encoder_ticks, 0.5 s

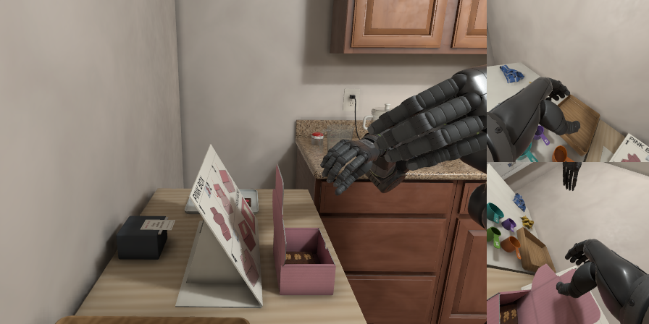R joints 35 13 -47 121 13 -56 3, 452 86 258, 65 30 -70, 33 72 61, 54, tips 15 12 124, 21 81 125, 4 81 125, -12 82 122, -28 84 109. L joints 8 89 17 116 58 -57 104, 488 436 458, 72 -41 -55, -57 -81 -14, 63, tips 15 -10 125, 21 -87 126, 4 -89 125, -12 -90 122, -28 -91 108. Torso joints 385. Base. Camera 652 835 540, 1 -96 -29, -100 -1 0
2442,2199,1509,3429,2192,1416,2079,54,15,12,124,21,81,125,4,81,125,-12,82,122,-28,84,109,2133,3066,2246,3372,2705,1395,3237,63,15,-10,125,21,-87,126,4,-89,125,-12,-90,122,-28,-91,108,385,0,0,2048

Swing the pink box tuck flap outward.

2413,2186,1643,3364,2080,1585,2184,54,15,12,124,21,81,125,4,82,125,-12,83,122,-28,84,109,2136,2950,2071,3312,2589,1621,2986,70,15,-4,124,21,-89,125,4,-89,125,-12,-90,122,-27,-91,108,385,0,0,2048
